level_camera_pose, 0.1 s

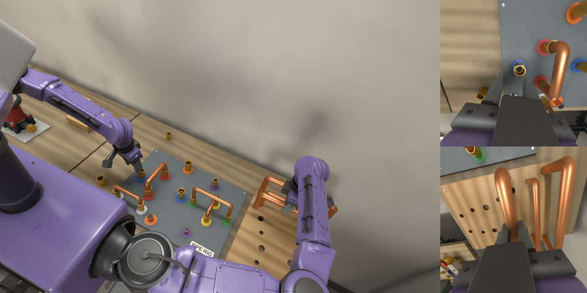R 331 715 413, 1 100 0, 43 0 90, 21. L -231 781 589, 9 99 12, 80 0 -60, 43. Base. Camera 1741, 10 73 68, 99 -14 0
R583679353501600500543500590021 L442695397509599512580500440043 B500500500

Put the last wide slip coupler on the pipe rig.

R568675358500600500543500590000 L432697396505599509584501446043
